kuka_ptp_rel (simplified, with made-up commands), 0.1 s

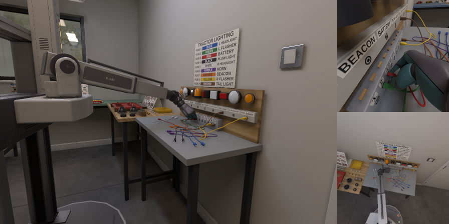R joints -30 78 240 -47 -63 141, 811 294 824, 60 23 -77, 20 -97 -13, 0, tips 10 39 121, 16 59 122, 7 32 70, -8 29 64, -17 31 56. Torso joints 634. Base. Camera 334 -853 1074, 23 96 -17, 97 -23 2

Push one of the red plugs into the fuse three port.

PTP_REL {A1 0.00, A2 -0.05, A3 -0.9, A4 -0.02, A5 0.04, A6 0.04}
SET_thumb({thumb_x -1.2, thumb_y -5.7, thumb_z 3.8})
SET_index({index_x -1.7, index_y 6.8, index_z 3.6})
